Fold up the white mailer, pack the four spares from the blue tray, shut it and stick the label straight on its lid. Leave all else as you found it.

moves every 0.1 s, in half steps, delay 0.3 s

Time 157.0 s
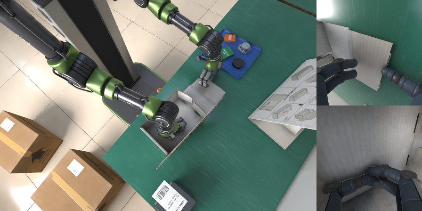C570 R504711293542589517564458564000t500501625i512504626m488501629e417633331 L540707347487585450563546562044t500531629i512471631m488471631e474635421

Rt500500499i500495501m500497499 Lt500498501
Rt500498501i500497502m500499500
Rt500496502i500499503m500502501 Lt500497501
Rt500495503i500500504m500503502 L492506494496500504500t500496501
Rt500496502 L494502494492500510500
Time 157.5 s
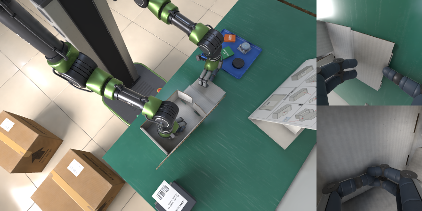C570 R504711292542589517564458564000t500500625i512504627m488502629e417633331 L540706347486585449562547562046t500533630i512471631m488471631e474635421

Rt500501500i500496502m500499500 L494496496486500516500t500495500
Rt500508495i500490498m500493496 L496490496480500520500t500494500
Rt500514489i500485494m500487491 L496484496478500522500
L496478496478500522500t500493499
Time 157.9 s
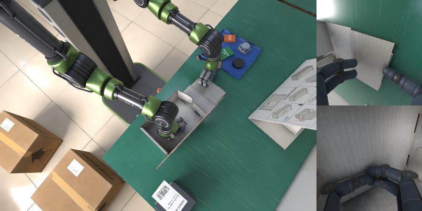C570 R504711292542589517564458564000t500498625i512505627m488503629e417633331 L540706347486585449562548562046t500534630i512471631m488471631e474635421

Rt500511491 L496472496480500520500t500492498
L494468494484500516500t500492498
Rt500511492 L492466492488502512500t500492498
L486466486492502508500t500492498
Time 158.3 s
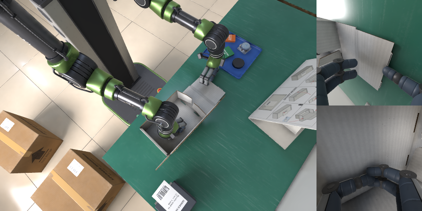C570 R504711292541589517564458564000t500501623i512503625m488501627e417633331 L540704347477577440556561556046t500533631i512471631m488471631e475635421

Ri500488497 L484468484
Rt500507495i500491499m500492496 L486476486
Rt500503498i500494501m500495498
Rt500500501i500497503m500498500 L492496494t500498500
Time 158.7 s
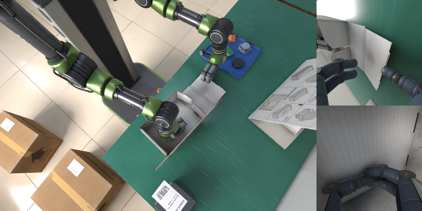C570 R504711292541589517564458564000t500501623i512502625m488500627e417633331 L540699347472571435552568552043t500530629i512471631m488471631e475635421

Rt500497502i500500504m500501501 Lt500499500
Rt500494503i500503505m500504502 Lt500500501
Rt500495503m500504502 Lt500501501
L488492490500500500500t500501501
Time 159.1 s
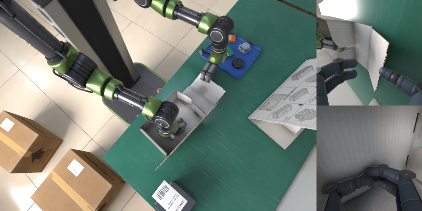C570 R504711292541589517564458564000t500500624i512502625m488501628e417633331 L539696345471570435551569551039t500527628i512471631m488471631e475635421

Rt500504498i500496502m500497499 L476478480502498496500t500501501
Rt500510492i500491498m500491494 L466466468506498494500
Rt500513489i500488496m500488492 L456460460508500492500t500500501
Rt500512491 L452464454t500500501
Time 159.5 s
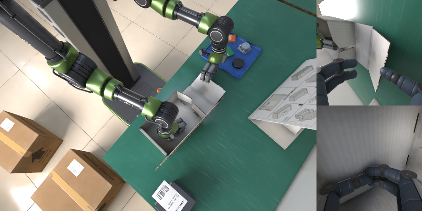C570 R504711292541589517564458564000t500498625i512503626m488502629e417633331 L538696345471570435551569551041t500529629i512471631m488471631e475635421

L448468452500502500500t500501501
L444476450494500506500
Ri500489498 L444484448488500512500
Rm500489494 L446494450484500518500t500502501
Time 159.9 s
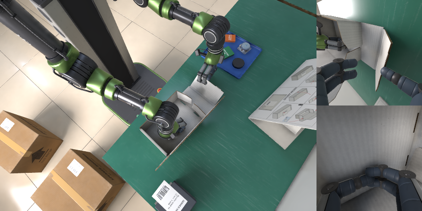C570 R504711292541589517564458564000t500501623i512502624m488500627e417633331 L534689340475574437554564554041t500529629i512471631m488471631e473635422

Rt500509494i500490499m500491495 L452502454478500522500
Rt500506496i500493500m500494497 L464512464476500524500t500501501
Rt500502499i500496502m500497499 L478526474476500524500
Rt500498501i500499504m500500501 L494538490480500520500
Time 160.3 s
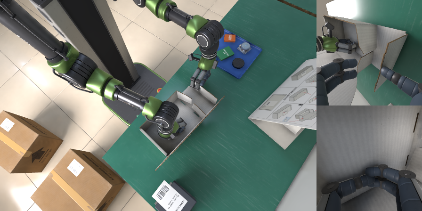C570 R504711292541589517564458564000t500501623i512502624m488500627e417633331 L525686332472570434551569551043t500530630i512471631m488471631e472635422

Rt500495503i500502505m500503502 L510548506
Rt500494504i500503506m500504503 L520552520
Rt500495503 L524552526t500501500
Ri500503505 L524546524504500496500
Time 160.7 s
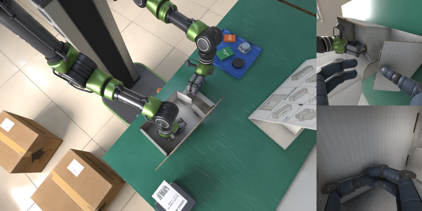C570 R504711292541589517564458564000t500500624i512502625m488501628e417633331 L521689327463556426541581541043t500531630i512471631m488471631e473635421

Rt500503498i500497502m500497499 L520540520508500492500t500501500
Rt500510492i500491498m500492494 L518534518516500484500
Rt500513490i500488496m500489492 L516530518524500476500
Rt500512491m500489493 L508526518530500470500t500502500
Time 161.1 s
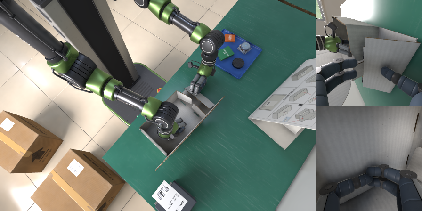C570 R504711292541589517564458564000t500497625i512503626m488502629e417633331 L524697330462554425539583539042t500530630i512471631m488471631e475635420

Rt500511492 L498522520532500466500
Ri500489498 L490520514532500466500t500500499
L486518504532500466500t500499500
L484514492526500472500
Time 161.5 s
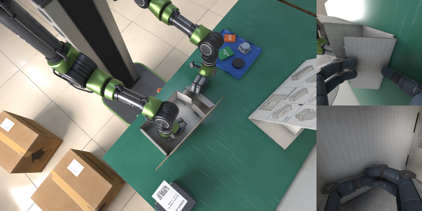C570 R504711292541589517564458564000t500501623i512502624m488501627e417633331 L528703334468566432548573548043t500531630i512470630m488471631e474635420

Rt500509494i500490498m500491495 L484510486520500480500i500500501
Rt500505496i500493500m500494497 L482506482512500488500
Rt500502499i500496502m500497499 L480504482
Rt500498501i500499504m500500501 L484502484t500501500
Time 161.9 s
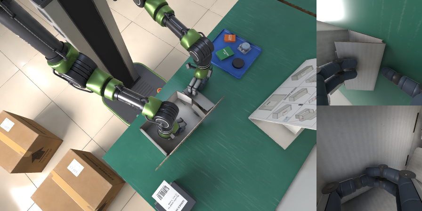C570 R504711292541589517564458564000t500501623i512502624m488500627e417633331 L526706336482582445560553560043t500531629i512471630m488471631e472635421

Rt500495504i500502506m500503503 Li500498501
Rt500494504i500503506m500504503 Li500497501
Ri500504506m500504503 Li500497502
Rt500495502 Lt500498501
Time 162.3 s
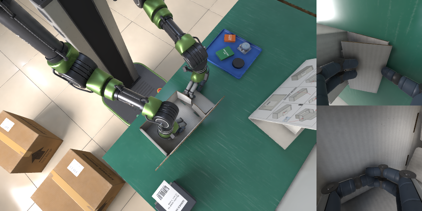C570 R504711292541589517564458564000t500500624i512502625m488501628e417633331 L524707333487585450563546563043t500531629i512472630m488471631e473635420

Rt500503498i500497502m500498499 Lt500498500i500501500m500501500
Rt500510492i500491498m500492494 Lt500496499i500504499m500503499
Rt500513490i500488496m500489492 L494504496498500504500t500494498i500505498m500505499
Rt500512491m500489493 L496500496494500508500m500504499
